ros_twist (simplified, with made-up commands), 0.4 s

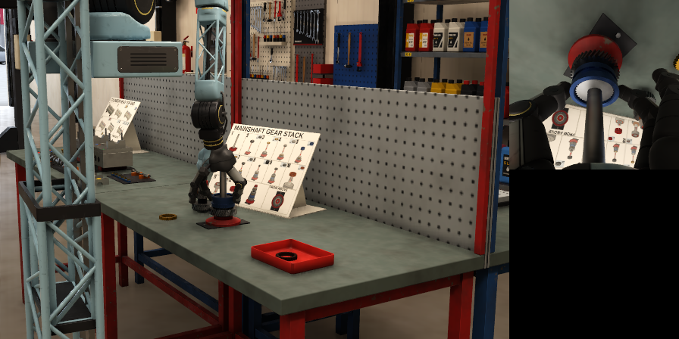R 452 320 89, 25 21 -94, -64 77 0, 65, tips 0 -45 174, 30 95 176, 0 44 176, -30 95 176. Camera -356 -1657 544, 41 89 -17, 91 -42 1

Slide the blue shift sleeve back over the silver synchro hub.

twist: {linear: {x: -0.002, y: 0.002, z: -0.003}, angular: {x: 0.00, y: 0.00, z: 0.00}}
gripper: {position: 0.051}
thumb: {thumb_x: 0.000, thumb_y: -0.039, thumb_z: 0.013}
index: {index_x: 0.000, index_y: 0.000, index_z: 0.000}
middle: {middle_x: 0.000, middle_y: 0.054, middle_z: 0.026}
ring: {ring_x: 0.000, ring_y: 0.000, ring_z: 0.000}
